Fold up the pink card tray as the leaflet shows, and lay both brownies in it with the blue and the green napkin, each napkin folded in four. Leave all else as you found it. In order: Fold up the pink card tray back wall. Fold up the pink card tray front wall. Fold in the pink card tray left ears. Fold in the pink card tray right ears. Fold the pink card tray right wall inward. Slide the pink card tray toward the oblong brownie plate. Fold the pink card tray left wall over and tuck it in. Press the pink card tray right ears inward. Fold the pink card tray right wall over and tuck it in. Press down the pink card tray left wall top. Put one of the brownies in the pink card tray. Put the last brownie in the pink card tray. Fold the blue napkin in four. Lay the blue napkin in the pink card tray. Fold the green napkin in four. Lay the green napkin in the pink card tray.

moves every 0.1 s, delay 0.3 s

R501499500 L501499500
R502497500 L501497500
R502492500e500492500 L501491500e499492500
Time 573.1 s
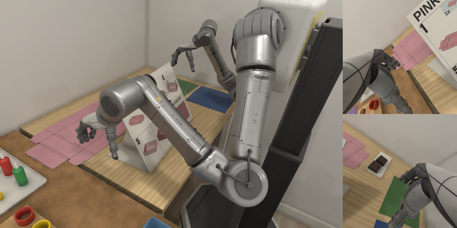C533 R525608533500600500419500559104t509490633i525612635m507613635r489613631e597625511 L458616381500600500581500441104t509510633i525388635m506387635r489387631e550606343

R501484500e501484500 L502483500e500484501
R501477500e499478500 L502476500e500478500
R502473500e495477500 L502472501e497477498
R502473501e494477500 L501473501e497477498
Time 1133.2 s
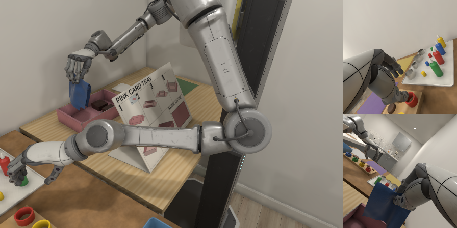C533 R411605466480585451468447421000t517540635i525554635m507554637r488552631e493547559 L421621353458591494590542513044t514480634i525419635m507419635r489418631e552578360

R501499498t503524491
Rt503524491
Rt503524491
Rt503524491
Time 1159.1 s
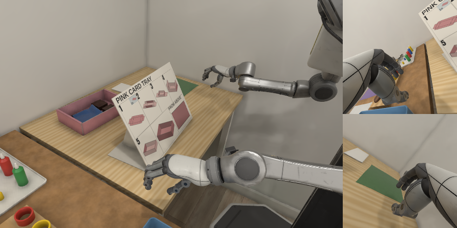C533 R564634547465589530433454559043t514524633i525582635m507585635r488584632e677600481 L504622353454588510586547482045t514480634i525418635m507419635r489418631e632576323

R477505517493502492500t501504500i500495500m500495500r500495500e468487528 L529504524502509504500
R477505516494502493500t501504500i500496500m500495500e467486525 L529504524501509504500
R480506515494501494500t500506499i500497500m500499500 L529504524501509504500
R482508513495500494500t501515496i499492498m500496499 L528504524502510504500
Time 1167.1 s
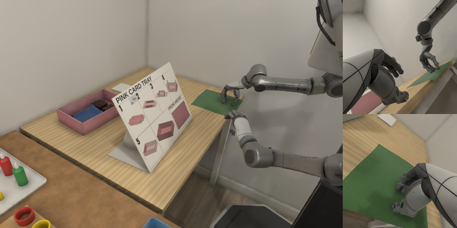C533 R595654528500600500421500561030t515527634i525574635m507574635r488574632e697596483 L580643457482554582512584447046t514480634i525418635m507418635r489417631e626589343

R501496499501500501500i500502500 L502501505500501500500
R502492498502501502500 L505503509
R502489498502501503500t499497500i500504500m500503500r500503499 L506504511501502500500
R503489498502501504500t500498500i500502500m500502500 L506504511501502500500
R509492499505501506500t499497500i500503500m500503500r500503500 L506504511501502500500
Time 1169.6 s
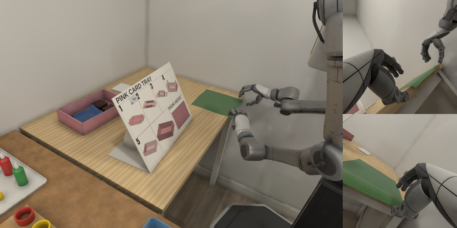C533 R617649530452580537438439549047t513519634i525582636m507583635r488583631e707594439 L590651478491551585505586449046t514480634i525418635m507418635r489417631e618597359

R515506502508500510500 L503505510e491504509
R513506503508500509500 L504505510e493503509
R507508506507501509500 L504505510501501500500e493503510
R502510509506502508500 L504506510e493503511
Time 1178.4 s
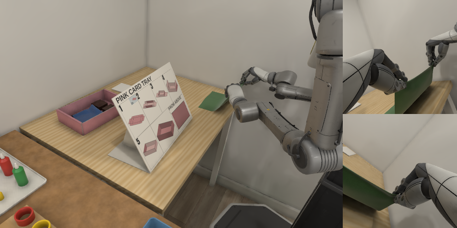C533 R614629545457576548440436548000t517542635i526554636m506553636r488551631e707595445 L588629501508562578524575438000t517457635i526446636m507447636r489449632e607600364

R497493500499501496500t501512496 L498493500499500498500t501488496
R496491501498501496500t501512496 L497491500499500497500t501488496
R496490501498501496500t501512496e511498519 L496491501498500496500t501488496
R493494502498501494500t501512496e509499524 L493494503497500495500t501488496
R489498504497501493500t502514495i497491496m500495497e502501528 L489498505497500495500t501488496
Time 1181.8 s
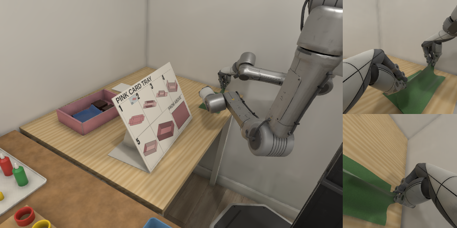C533 R591642556515596524426495567000t517544634i526554636m507553636r488551631e679598489 L566642513539570560551538423000t517456634i526446636m507447636r489449632e581602380

Rt501510496 Lt501489497m500505498
Rt501510496 L499500499t501489497
Rt501510497 Lt501489497
Rt501510497 Lt501489496
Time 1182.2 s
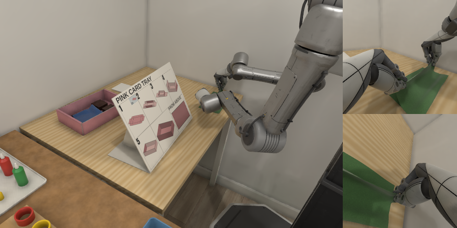C533 R588646558524595520427504568000t518545635i526555636m506553636r488551631e673596493 L563646514543570557553532421000t517456634i526445636m506447636r489449632e577601383

Rt501510497 Lt501489496
R500500500t501510497 L500500499t501490496
R498505501t501510497 L497504500t501489496
R496509502t501510497 L495509500t501489496
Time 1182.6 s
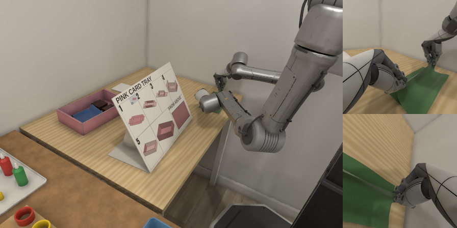C533 R588646558524595519427505569000t517544634i526554636m506553636r488551631e673596493 L562646514544570557553531421000t517456635i526445636m506447637r489449632e577601383

R496509502t501510497 L495509500t501489496
R497507501t501511496 L496507499t501487496i497509497m500506497
R498505501t501513495i496489496 L497505499t502485495i497511496
R498505501t502516494i496488495m500494496 L498504499t502483493i497512495m499507496
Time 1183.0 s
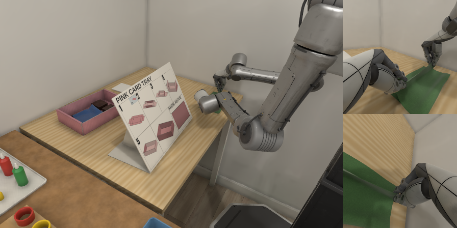C533 R587649559524595519427505569000t518544634i526554636m506553636r488551631e671596494 L561649515544570557553531421000t517456634i526445636m506447636r489449632e575601384

Rt502518493i496487495m499493496 Lt502481493i496513495
Rt502520492i496487495 Lt502479491i495514494m499508495
Rt502522491i495486494m499492496 Lt502478491
Rt502522491 Lt502478491m500508496
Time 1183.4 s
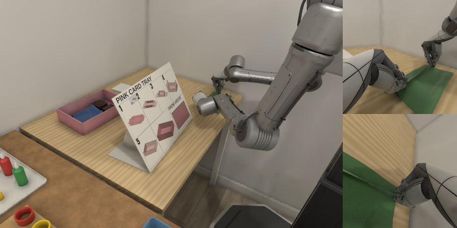C533 R585651559524595519427505569000t517544634i526554635m507553636r488551631e670596494 L560651515544570557553531421000t517456635i526445636m507447637r489450631e573600385

Rt502522491 Lt502479491
Rt503523491i500484494 Lt502479491i497517493
Rt503524490 Lt502479491
Rt503524490 Lt502479491
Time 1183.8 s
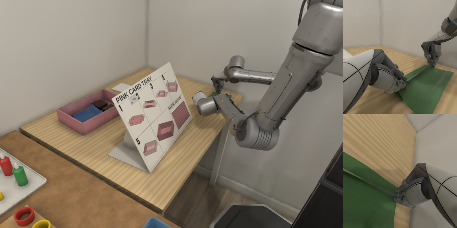C533 R585652559524595519427505569000t517543635i521555635m506552636r488551631e669596494 L560651515543570557553531421000t518455634i524443637m506448636r489450631e572600386

Rt503524491 Lt502479491
Rt503524491 Lt502479491
Rt503524491 Lt502479492
Rt503524490 Lt502479492
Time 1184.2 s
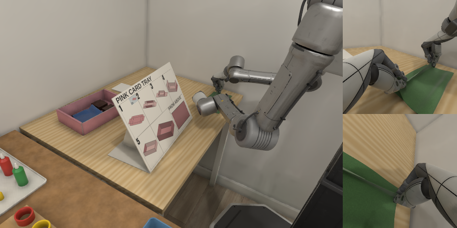C533 R585652559524595519427505569000t517543635i519554635m506548634r488551631e669596494 L560651515543570557553531421000t518454634i526443636m506448636r489450631e572600386

Rt503524490 Lt502479491
Rt503524490 Lt502479491
Rt503524491 L500500498t502479491
Rt503524491 L500498498t502480491
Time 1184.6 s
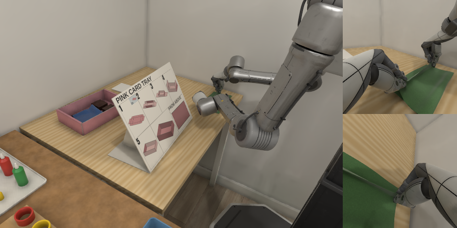C533 R585652559524595519427505569000t517543635i519554635m506549634r488551631e669596494 L560651515543570557553531421000t518454634i526443637m506448636r489450631e572600386

R501499500t502521492i502487495m500498498r500501500 L500497498t502482492i496514494m500506496r500498500
R500498501t501513495i504493497m500501499r500502500 L499497499t501490497i497509497m500502498r500497500
R499498502t500503498i504500499m501507500r500506500 L498498500t500500499i499501498m500496499r500494500
R498499502t500498500i502504500m501508501 L498498501t499504501i499498499m500494500
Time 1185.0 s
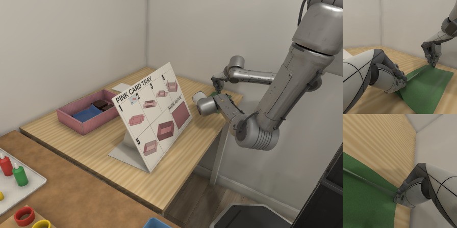C533 R585652559524595519427505569000t517543635i519554635m506549634r488551631e669596494 L560651515543570557553531421000t518454634i526443637m506448636r489449631e573600386

R498499502t500498500i501502499m501508501r500505500 L499498501i499500498r500495500
R498499502t499497500i500502499m500506501r500503500 L499498501t499504501i499500499m501496500
R498499501t499496500i500503499m500505500r500505500 L499498502t499503500i500498500m500496500r500496500
R498499501i500504500 L498498502t500503500i500497501r500496500
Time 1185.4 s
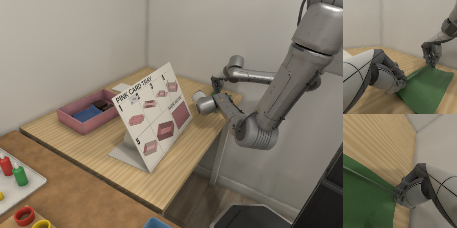C533 R585652560525595519427505569000t517544634i525558636m506555634r488556631e669596494 L559650516544570557553531421000t518455634i525441636m506444635r489444631e572600386

R497499501t499497500i500504500m500503500r500505500 L498497502t500502499i500498500
R497499501t500497500i500503501 Lt500502500i500498500m500499500r500498500
R498499501t499496500i500504500m500503500r500504500 L499498501t500502500i500498500m500498500r500498500
R499498501t499494500i500506500m500506500r500506500 L498498502t499505500i500494500m500495500r500495500
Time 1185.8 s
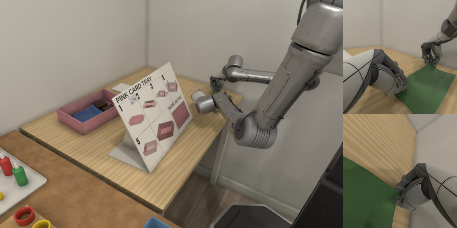C533 R584652561524595519427505569006t517539634i525561635m507562635r488561631e668596495 L558650517544570557553531421004t517460635i525440636m506439636r489439631e571600387

R498498501t499492500i500509500m500509500r500509500 L498498502t499508500i500492500m500492500r500492500
R496499502t499493500 L498499502t498510500i500490500m500490500r500490500
R495499502m500504500 L497499502
R495499502 L496499502
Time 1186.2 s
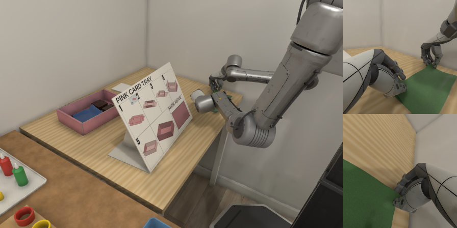C533 R583652562524595519427505569015t516535634i525566635m507566635r488567631e666595496 L558649518544570557553531421010t516463635i525436635m506436636r489436631e571600388

R496499501 L497499501
hold
hold
L501499499
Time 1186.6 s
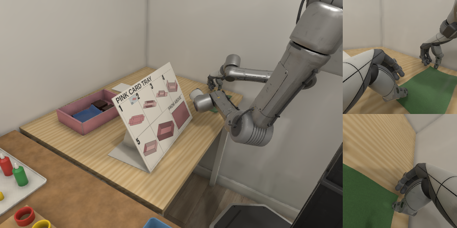C533 R581652563524595519427505569029t515528634i525573635m507573635r488574631e664595497 L556649519544570557553531421029t515472635i525427635m506427636r489426631e569599389

hold
hold
L501499499
hold
hold
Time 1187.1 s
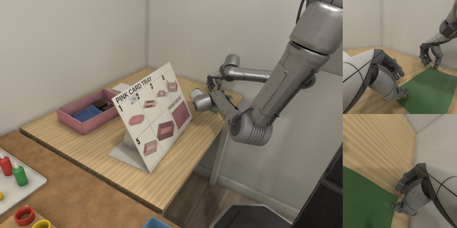C533 R580652564524595519427505569029t515528634i525573635m507573635r488574631e664595497 L556649519544570557553531421030t515473635i525426635m506426636r489426631e569599390

R501498499 L501498499
R501493498 L502494499500502501500
R502487498 L504489499500504502500
R502484498 L504486500499504503500
R504485497t500499500i500501500m500501500r500501500 L504486500499505503500
R511489493502500504500 L506491502499508505500t500501500i500499500m500499500r500499500
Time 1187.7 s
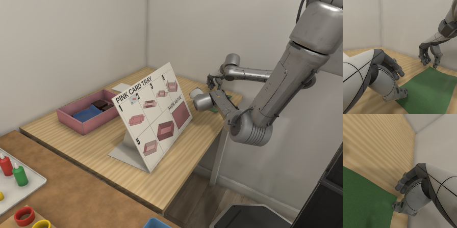C533 R580650563524595519427505569029t515528634i525573635m507573635r488574631e664595497 L557648519544570556552531420030t515473635i525426635m506426636r489426631e569599389

R519493489503500508500t500499500m500501500 L506496504499511507500
R524495486504499510500t500498500i500501500m500502500r500502500 L506498505499513507500t500502500i500498500m500498500r500498500
R524496485504499510500i500502500 L506498504499513507500t500501500i500499500m500499500r500499500
R524497485504499510500t500498500m500502500r500502500e537503481 L506499504498513508500t500503500i500497500m500497500r500497500
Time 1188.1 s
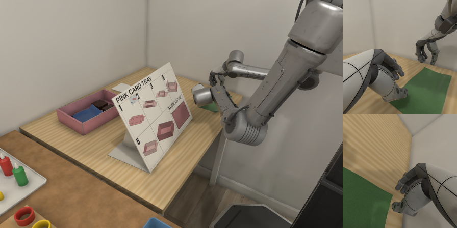C533 R583645562521596520427501569031t515527634i525574635m507574635r488575631e668595496 L559644520544574551542533415031t515473635i525426635m506426636r489425631e565598389

R524497486503499510500 L506499505498513508500t500501500i500499500m500499500r500499500
R524496486503499510500t500498500i500502500m500502500r500502500 L507498505498513508500t500503500i500497500m500497500r500497500
R524496486504499511500 L507498505499513508500t500501500i500499500m500500499r500499500
R524496485504499511500t500498500i500502500 L506499505498513508500t499503500i500497500m500497500r500497500
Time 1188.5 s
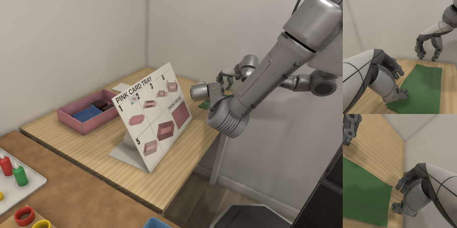C533 R592643556506596526427487567035t514526634i525576635m507576635r488577631e684598487 L561644522544580541521535409036t514475635i525423636m506423636r489423631e551593393

R523497485504498510500t500498500m500501500r500501500 L506499505498512508500t500501500i500499500m500499500r501500500
R521500486504497510500i500501500m500501500r500501500 L507498504498512508500t499504500i500497500m500496500r500497500
R519503486504497511500t500498500i500501500m500502500r501502500 L507498504498513507500t500501500i500499500m500499500r500499500
R518504486504496511500i500501500 L507498505498513507500t499504500i500497500m500497500r500496500
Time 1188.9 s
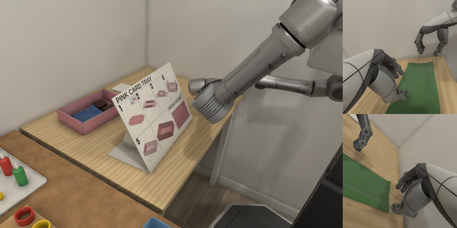C533 R600642551493595530429474565038t514524634i525578635m507578635r488578631e698598476 L564644524542585532502534406039t514477635i525421636m506422635r489421631e539586401

R516504487504496510500r500501500 L506498505499512507500
R510502491503497506500 L505499502499508505500m500498500r500498500
R504501495
hold
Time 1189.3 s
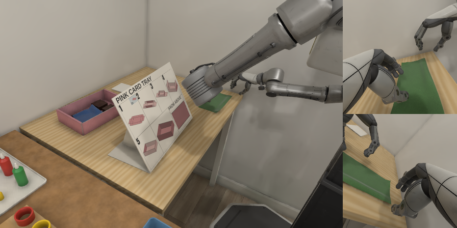C533 R609642545476590535431458559042t514522634i525579635m507580635r489580631e707596463 L567645526536591522479530407046t513480635i525418636m506418635r489417631e531576410

R500500499
hold
hold
R507501494502499504500t500499500i500501500r500501500 L504498501500505503500t500501500i500498500m500498500r500499500
R514502488504497509500i500502500m500501500 L507498503499510506500i500499500m500499500
